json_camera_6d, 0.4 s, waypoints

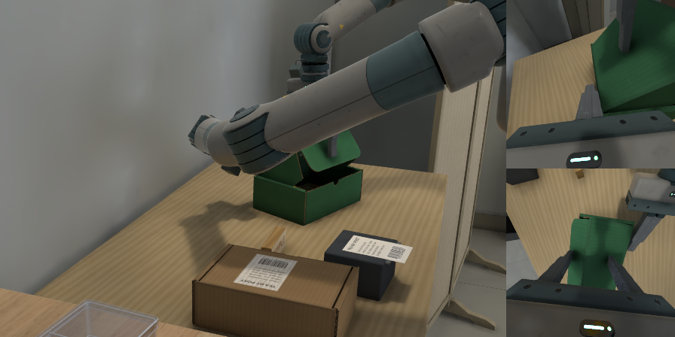R 148 -46 1526, 4 97 25, -75 -14 65, 86. L 36 21 1607, 52 37 77, 75 23 -62, 0. Base. Camera 573, 3 -95 -31
{"right": {"position": [0.148, -0.046, 1.526], "rotation": [-0.664, 0.212, -0.717, -0.747, -0.136, 0.651], "gripper": 0.086}, "left": {"position": [0.036, 0.021, 1.607], "rotation": [0.405, -0.900, 0.161, 0.750, 0.226, -0.622], "gripper": 0.000}, "base": [0.000, 0.000, 0.000]}

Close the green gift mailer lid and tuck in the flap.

{"right": {"position": [0.142, -0.024, 1.538], "rotation": [-0.664, 0.215, -0.716, -0.744, -0.282, 0.605], "gripper": 0.086}, "left": {"position": [0.038, 0.022, 1.605], "rotation": [0.392, -0.906, 0.161, 0.750, 0.213, -0.626], "gripper": 0.000}, "base": [0.000, 0.000, 0.000]}
